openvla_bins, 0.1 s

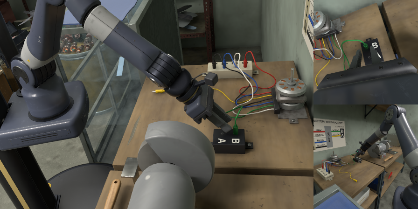R 185 49 886, 75 60 29, -18 60 -78, 28. Camera 647, -15 -80 -57

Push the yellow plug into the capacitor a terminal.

119 121 131 129 120 137 65
